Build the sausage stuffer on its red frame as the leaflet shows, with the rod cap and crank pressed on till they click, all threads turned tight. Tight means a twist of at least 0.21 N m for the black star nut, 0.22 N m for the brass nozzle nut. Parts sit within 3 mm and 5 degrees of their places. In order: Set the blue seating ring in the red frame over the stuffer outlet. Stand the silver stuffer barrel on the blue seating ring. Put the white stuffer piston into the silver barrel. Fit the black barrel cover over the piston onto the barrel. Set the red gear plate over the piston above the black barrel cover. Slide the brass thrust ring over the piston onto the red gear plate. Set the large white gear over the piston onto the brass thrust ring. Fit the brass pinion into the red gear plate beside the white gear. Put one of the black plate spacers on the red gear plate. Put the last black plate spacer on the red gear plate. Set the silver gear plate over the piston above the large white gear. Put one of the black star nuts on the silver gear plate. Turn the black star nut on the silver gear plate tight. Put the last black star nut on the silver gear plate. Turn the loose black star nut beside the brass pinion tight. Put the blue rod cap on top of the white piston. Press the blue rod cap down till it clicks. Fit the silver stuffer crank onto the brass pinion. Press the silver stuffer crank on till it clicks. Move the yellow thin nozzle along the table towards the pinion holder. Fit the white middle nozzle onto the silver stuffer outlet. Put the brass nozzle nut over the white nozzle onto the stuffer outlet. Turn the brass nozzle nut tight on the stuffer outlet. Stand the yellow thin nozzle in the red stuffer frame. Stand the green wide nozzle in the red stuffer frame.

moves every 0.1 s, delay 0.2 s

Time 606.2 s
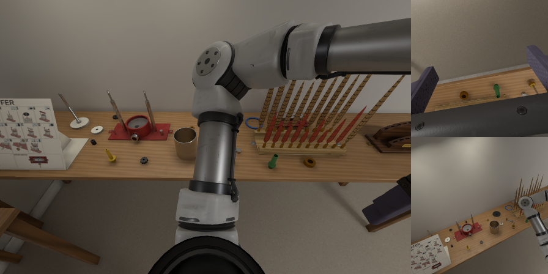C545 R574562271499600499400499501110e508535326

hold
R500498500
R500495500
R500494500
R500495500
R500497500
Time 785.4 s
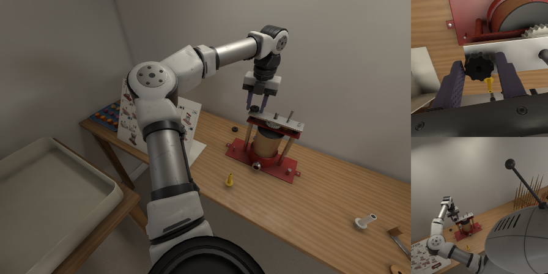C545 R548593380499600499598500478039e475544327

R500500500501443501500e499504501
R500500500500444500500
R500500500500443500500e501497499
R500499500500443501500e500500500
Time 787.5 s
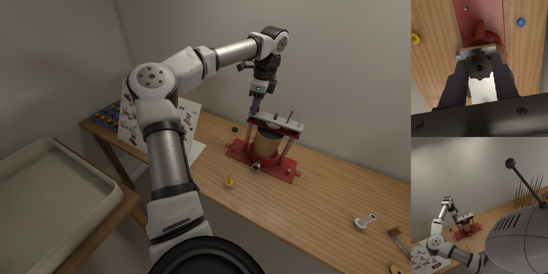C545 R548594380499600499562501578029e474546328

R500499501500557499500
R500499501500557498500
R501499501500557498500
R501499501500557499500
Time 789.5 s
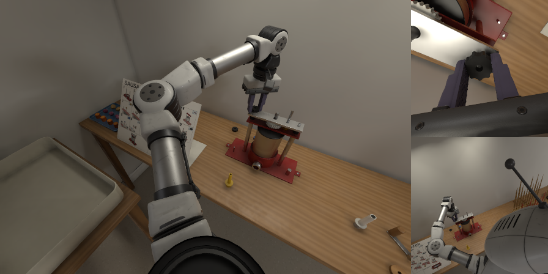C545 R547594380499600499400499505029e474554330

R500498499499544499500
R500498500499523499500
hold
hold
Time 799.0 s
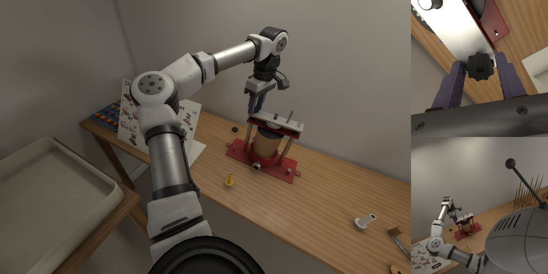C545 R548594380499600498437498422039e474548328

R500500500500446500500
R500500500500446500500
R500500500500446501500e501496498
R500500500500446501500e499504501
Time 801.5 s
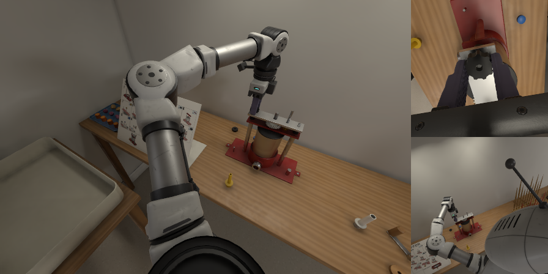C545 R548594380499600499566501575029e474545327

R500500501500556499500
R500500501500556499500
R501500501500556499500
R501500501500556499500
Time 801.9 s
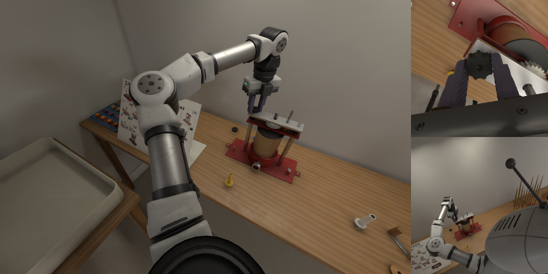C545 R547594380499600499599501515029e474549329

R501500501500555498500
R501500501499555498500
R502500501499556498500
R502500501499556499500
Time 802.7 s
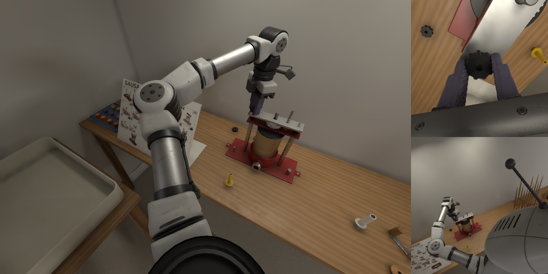C545 R547594380499600499502499400029e474554330

R502499500499556499500
R502499499499556499500e502495500
R502499499499556499500
R502499499499552499500
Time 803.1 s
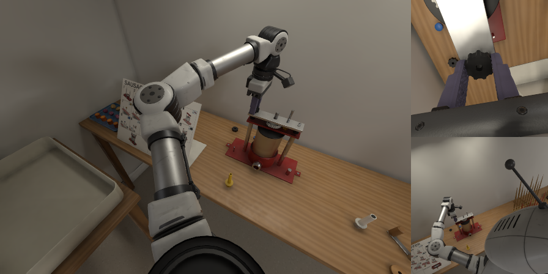C545 R547594380499600500437499422029e474556331

R502499499499534500500
R501499499499514500500
hold
hold
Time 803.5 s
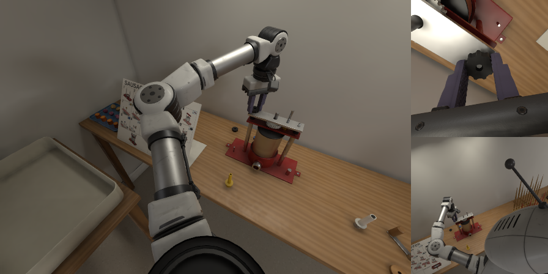C545 R548594380499600499404499471029e474556331

R501499499500500500510
hold
hold
hold
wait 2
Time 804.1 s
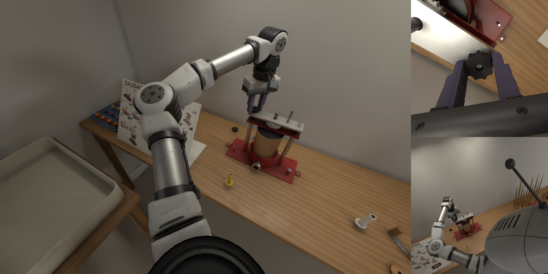C545 R548594380500600499404499472038e474556331

R500500500500497500500
R500500500500483500500
R499501500500468500500
R499501500500460500500
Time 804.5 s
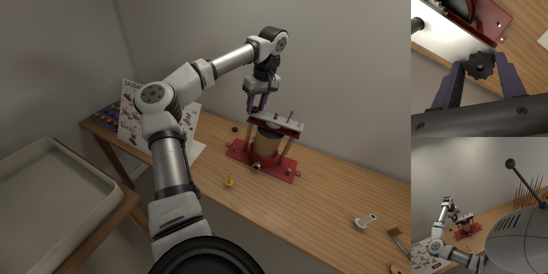C545 R548594380500600499407499463039e474555331

R500501500500458500500
R500500500500458501500
R500499500500461501461
R500500500500475500500
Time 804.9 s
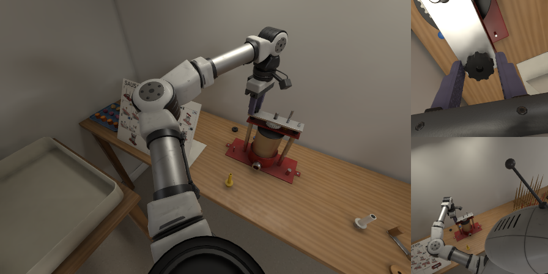C545 R547594380499600499443499418039e474553330

R500500500
hold
R500500500500500500500
hold
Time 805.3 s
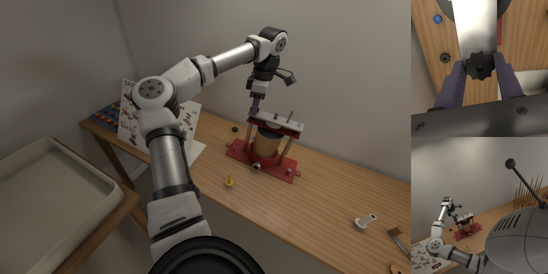C545 R547594380500600499463499407029e474552330

R500500500500503500500
R500500500500520500500
R500500500500539500500
R500500500500550499500
R500500500500548499500
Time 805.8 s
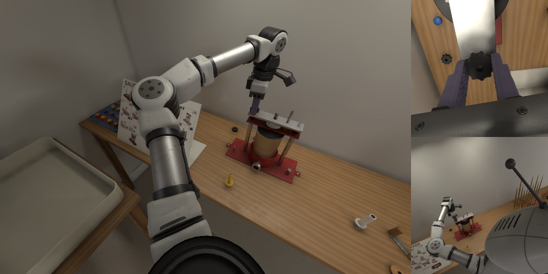C545 R547594380499600499454499411029e474552330

R500500500500531500500
R500500500500514500500
hold
hold
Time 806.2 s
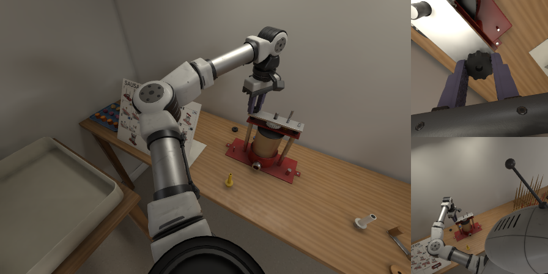C545 R547594380500600499412499452029e474555330

R500500500499520500500
R500500500499537500500
R500500500500530500500
hold
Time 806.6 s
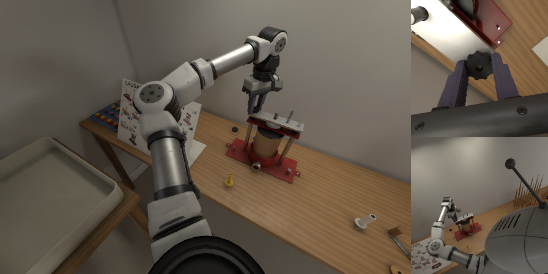C545 R547594380500600499404499471030e474556331

hold
R500500500500501500500
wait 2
R500500500500500500510
R500500500500500500509
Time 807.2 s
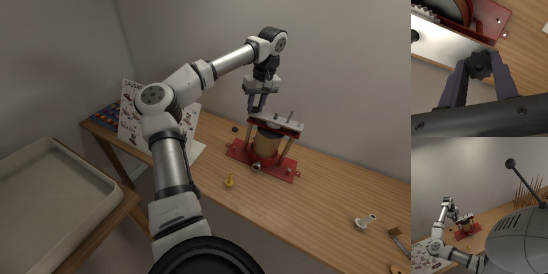C545 R548594380500600499401499489029e474556331

hold
hold
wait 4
R500494500
R500486500
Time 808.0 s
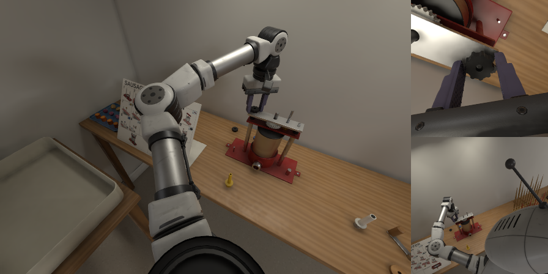C545 R548594380499600499401499489038e474556331

R500474500500499500500
R499468502500497500500
R499473506500493500500
R498486511500488500510
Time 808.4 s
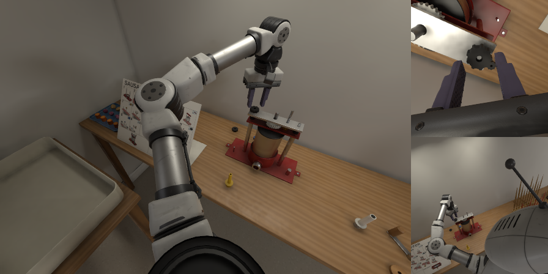C545 R548587380500600499401499488038e475553331

R497506517500481500500
R496523522500475500500
R496538525500472501500
R496545525500472501500
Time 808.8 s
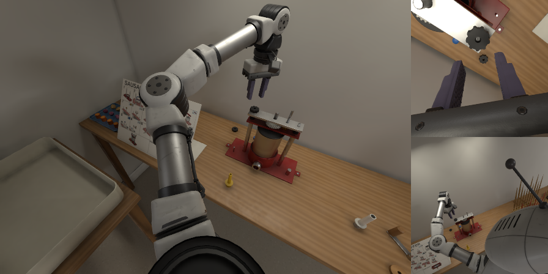C545 R546585387500600499407499462038e479551331

R496547525501472500500
R496547525501472500500
R496547525501472500500
R496548525501471500500
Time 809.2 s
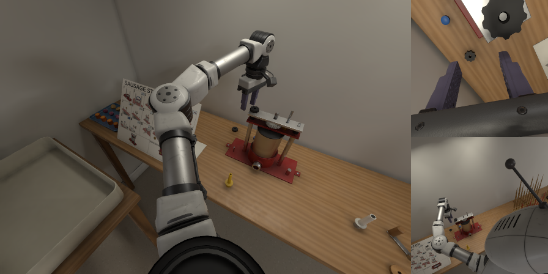C545 R545604398500600499430499428048e482560334

R496548525501471500500
R496547525501472500500
R496546525500472500500
R496545524500473500500
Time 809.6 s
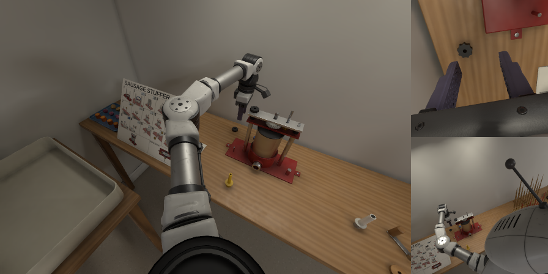C545 R543624408500600500465499406048e487570337

R497539519501479500500
R498530513501486500500
R499519507501492500500
R500512503
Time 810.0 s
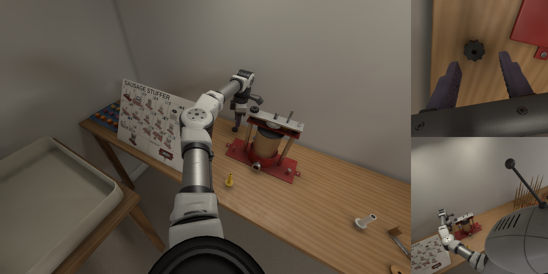C545 R541640416500600500496500400048e496578338

hold
hold
hold
hold
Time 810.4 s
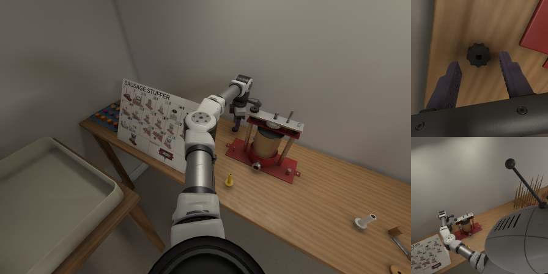C545 R541644417500600500499500400048e497580338

R500500500
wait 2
R499506500
R498512501
R498517501
R499517501
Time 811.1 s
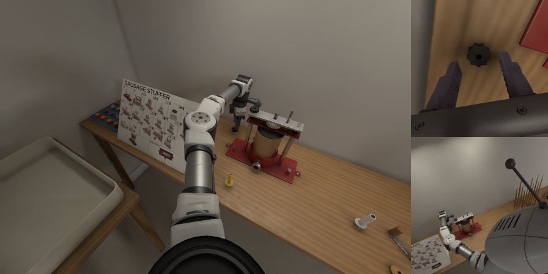C545 R541645417500600500499500400048e496581338

R500515500
R500510500
R500505500
hold
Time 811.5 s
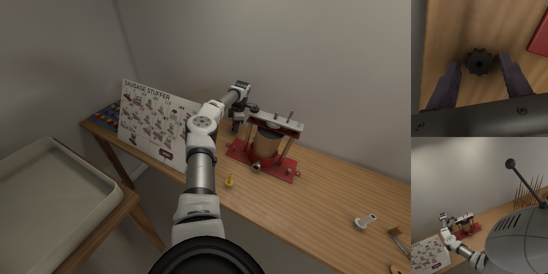C545 R541652417500600500499500400048e497584338

hold
R500500500500500500460
R500500500500500500460
R500500500500500500460
hold
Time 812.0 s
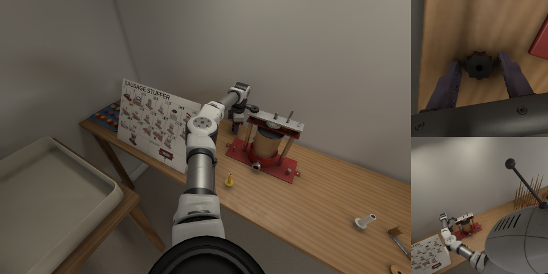C545 R541652417500600500499500400048e497584338

R500500500500500500466
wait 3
R500494500
R501487499500499500500
R504477496500495500500
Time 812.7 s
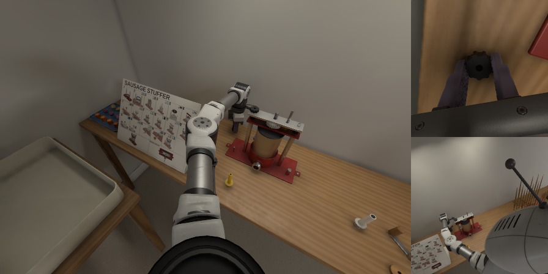C545 R541652417500600500499500400029e497584338

R508471492500490500500
R511468489500485500500
R514468486499482500500
R514468485499481500500
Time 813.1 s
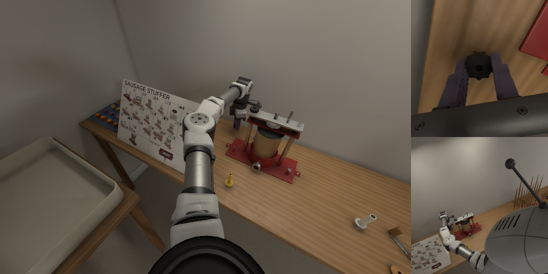C545 R543642415500600501509501400029e494578338

R514468485500481500500
R515468485500481500500
R515469484499481500500
R515469485500481500500
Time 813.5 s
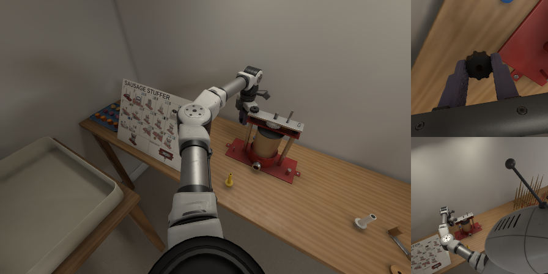C545 R549629409500600500535500406029e492571337

R515469485500481500500
R515468485500481500500
R515468485499481500500
R515469485499481500500
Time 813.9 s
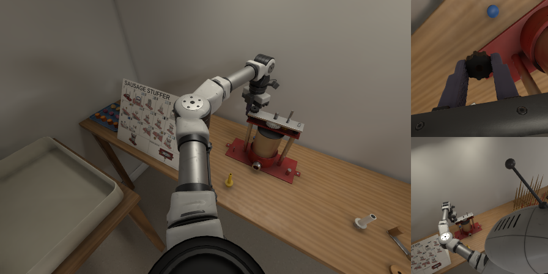C545 R555616402500600500560500420029e493564336

R515469485500481500500
R515469485500481500500
R514468485500481500500
R515468485500481500500
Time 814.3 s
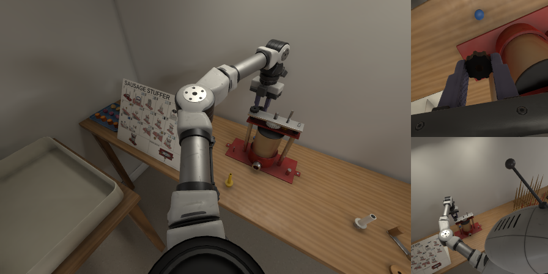C545 R561603396500600500579500439029e495556335

R515469485500481501500
R515469484499481500500
R515469483500481500500
R516470479500482500500
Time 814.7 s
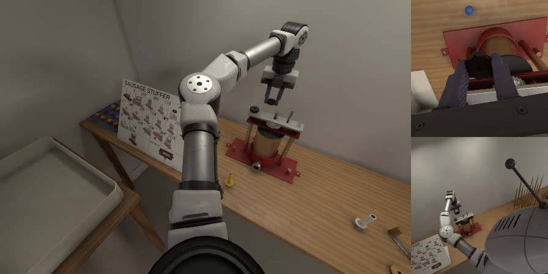C545 R568590390500600500593500463029e499549333

R518472472500482501500
R519479463500484500500
R519487455500487500500
R516498452499492500500
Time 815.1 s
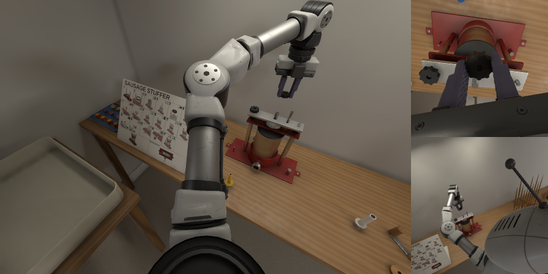C545 R575577379500600500599500489029e501542330

R513508455
R509517467
R505521480
R502519491
